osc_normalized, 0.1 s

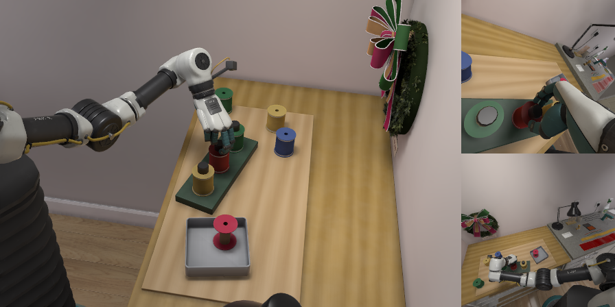R 585 -239 999, 0 0 -100, -25 -97 0, 36, tips 14 22 124, 24 73 126, 6 72 125, -10 42 59, -22 40 53. Base. Camera -198 -976 1945, 55 49 -67, 69 -73 3

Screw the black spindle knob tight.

[-0.005, 0.003, -0.001, -0.003, -0.005, 0.283, 0.25, 0.000, 0.000, 0.000, 0.004, -0.006, 0.004, 0.000, 0.000, 0.000, 0.000, 0.004, 0.012, 0.001, -0.006, -0.003, 0.000, 0.000, 0.000]
